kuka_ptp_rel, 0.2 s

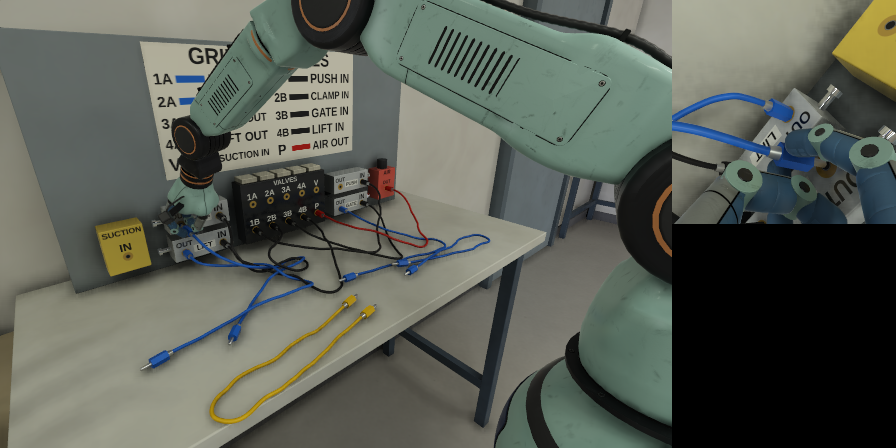R joints -16 51 67 -11 27 15, 714 191 109, 47 8 -88, 87 13 48, 21, tips 0 28 100, 11 3 142, -15 4 144. Torso joints 281. Base. Camera -42 385 413, 72 -58 -37, -63 -78 -1

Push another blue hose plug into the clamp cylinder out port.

PTP_REL {A1 0.11, A2 0.37, A3 -0.58, A4 0.20, A5 0.20, A6 -0.29}
GRIP(6.0)
